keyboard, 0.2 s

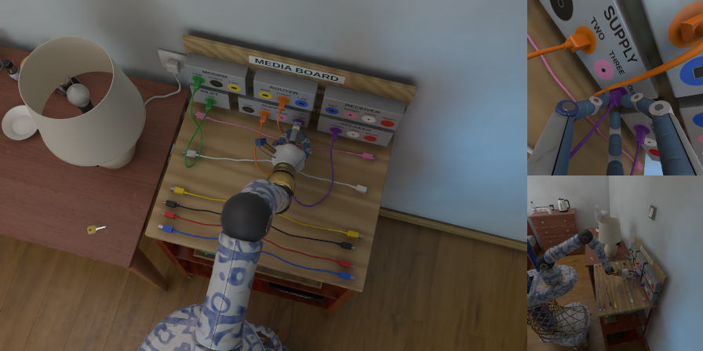R 87 1404 619, 23 41 88, 89 -46 -2, 21, tips 0 -19 146, 16 9 146, -16 9 146. Base. Camera 2248, 0 94 33, 100 0 0

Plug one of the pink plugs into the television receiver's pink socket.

> a2 r8 s7 z3
